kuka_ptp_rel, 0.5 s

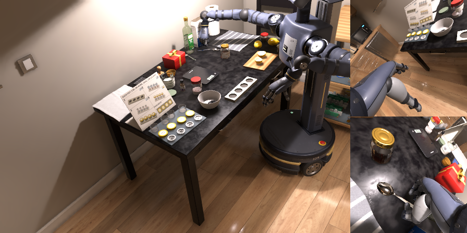R joints 65 80 -59 55 104 -90 -82, 428 -651 807, -15 -21 -97, 54 80 -26, 13, tips 17 27 107, 17 66 108, 6 43 75, -10 40 66, -22 39 59. L joints 47 99 -31 122 93 -65 18, 430 400 940, 0 0 -100, -99 17 0, 96, tips 15 12 123, 21 -106 124, 4 -106 125, -13 -107 122, -28 -104 102. Torso joints 532. Base. Camera 1097 1496 1875, -11 -78 -61, -96 25 -15

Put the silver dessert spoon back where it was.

R: PTP_REL {A1 -1.15, A2 -0.93, A3 -0.26, A4 -2.48, A5 -0.06, A6 0.55, A7 -3.06}
R: GRIP(10.2)
R: SET_thumb({thumb_x 0.3, thumb_y 1.3, thumb_z -0.3})
R: SET_index({index_x 0.4, index_y -0.4, index_z 0.3})
L: PTP_REL {A1 0.00, A2 -0.05, A3 0.07, A4 0.03, A5 -0.04, A6 -0.09, A7 0.06}
